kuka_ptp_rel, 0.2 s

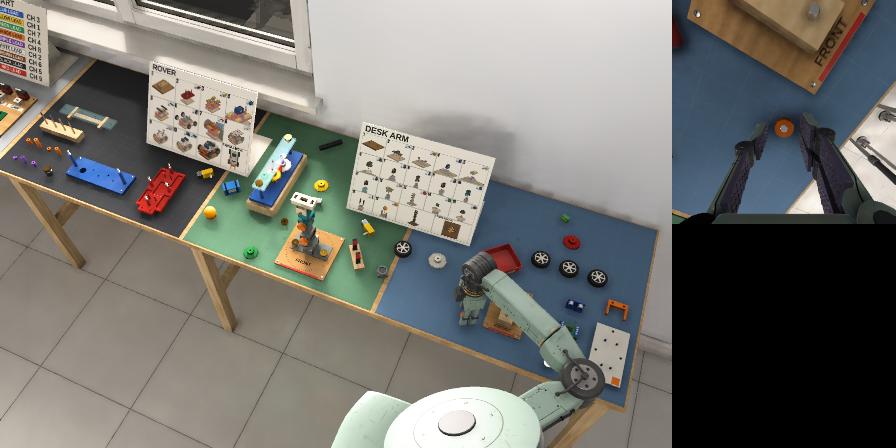R joints 45 93 -90 106 -87 89 121, 712 67 31, 0 0 -100, -87 -49 0, 40. Torso joints 589. Base. Camera -178 27 1669, 51 26 -82, 41 -91 -3

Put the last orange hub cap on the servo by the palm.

PTP_REL {A1 0.08, A2 -0.54, A3 -0.76, A4 0.23, A5 -0.73, A6 -0.59, A7 0.12}
